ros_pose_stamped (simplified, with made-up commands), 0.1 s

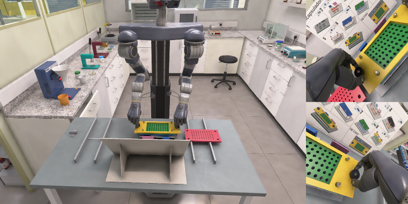R 337 -145 102, 0 0 -100, 99 -13 0, 12, tips 12 28 124, 17 65 125, 6 45 63, -10 43 56, -22 42 51. L 341 107 103, 0 1 -100, -94 33 0, 12, tips 19 -28 124, 15 -67 125, 6 -43 69, -10 -40 62, -21 -40 56. Base. Camera 1283 -5 854, -85 -4 -52, -3 100 -2
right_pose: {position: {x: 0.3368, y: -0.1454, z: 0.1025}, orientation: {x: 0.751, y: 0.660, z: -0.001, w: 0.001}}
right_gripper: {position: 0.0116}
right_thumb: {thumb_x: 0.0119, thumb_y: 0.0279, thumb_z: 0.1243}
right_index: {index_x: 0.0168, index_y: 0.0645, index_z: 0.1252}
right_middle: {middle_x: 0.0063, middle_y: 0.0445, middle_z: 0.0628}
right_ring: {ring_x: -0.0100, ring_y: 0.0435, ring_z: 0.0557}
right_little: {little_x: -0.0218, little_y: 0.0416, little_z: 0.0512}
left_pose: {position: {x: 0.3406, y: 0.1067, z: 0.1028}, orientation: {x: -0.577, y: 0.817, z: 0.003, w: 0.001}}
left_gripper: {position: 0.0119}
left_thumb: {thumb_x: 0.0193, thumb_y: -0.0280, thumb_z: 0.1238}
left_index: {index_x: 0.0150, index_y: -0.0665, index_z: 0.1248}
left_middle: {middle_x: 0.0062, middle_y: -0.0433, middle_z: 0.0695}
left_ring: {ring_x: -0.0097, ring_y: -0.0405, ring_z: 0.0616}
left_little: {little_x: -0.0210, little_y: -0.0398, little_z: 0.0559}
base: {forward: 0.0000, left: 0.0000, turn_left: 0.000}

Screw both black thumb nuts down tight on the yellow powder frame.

right_pose: {position: {x: 0.3371, y: -0.1454, z: 0.1032}, orientation: {x: 0.821, y: 0.571, z: -0.002, w: 0.000}}
right_gripper: {position: 0.0000}
right_thumb: {thumb_x: 0.0246, thumb_y: 0.0488, thumb_z: 0.1182}
right_index: {index_x: 0.0176, index_y: 0.0504, index_z: 0.1208}
right_middle: {middle_x: 0.0063, middle_y: 0.0446, middle_z: 0.0627}
right_ring: {ring_x: -0.0101, ring_y: 0.0437, ring_z: 0.0555}
right_little: {little_x: -0.0211, little_y: 0.0407, little_z: 0.0519}
left_pose: {position: {x: 0.3401, y: 0.1064, z: 0.1027}, orientation: {x: -0.461, y: 0.887, z: 0.002, w: 0.001}}
left_gripper: {position: 0.0000}
left_thumb: {thumb_x: 0.0160, thumb_y: -0.0459, thumb_z: 0.1188}
left_index: {index_x: 0.0177, index_y: -0.0483, index_z: 0.1193}
left_middle: {middle_x: 0.0061, middle_y: -0.0433, middle_z: 0.0665}
left_ring: {ring_x: -0.0098, ring_y: -0.0405, ring_z: 0.0586}
left_little: {little_x: -0.0205, little_y: -0.0402, little_z: 0.0540}
